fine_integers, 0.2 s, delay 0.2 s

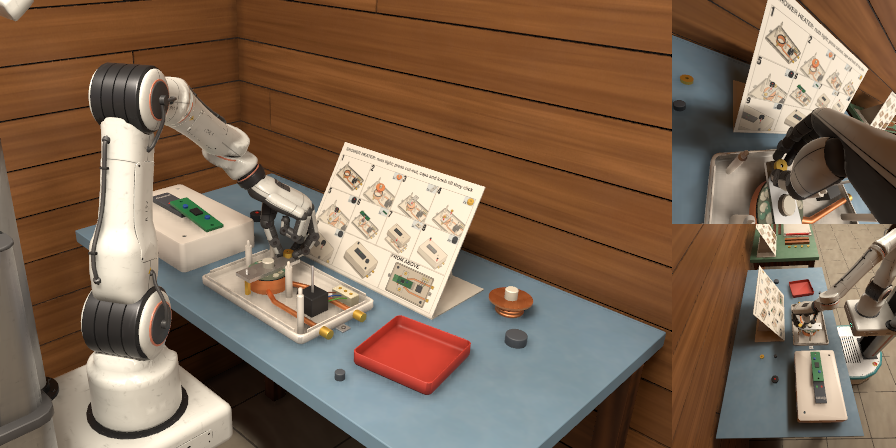R 556 177 75, -2 0 -100, 80 -60 -1, 15, tips 22 47 177, 34 82 178, 8 85 177, -14 60 80, -31 59 72. Base. Camera -384 -929 787, 64 65 -41, 72 -70 2
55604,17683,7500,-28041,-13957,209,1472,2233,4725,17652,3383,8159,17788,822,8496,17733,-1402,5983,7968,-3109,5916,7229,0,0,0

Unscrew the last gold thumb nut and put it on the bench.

55398,17497,7386,-23298,-20985,53,1713,2237,4627,17654,3388,8267,17789,825,8602,17735,-1404,5878,8022,-3032,5868,7279,-3,-8,0
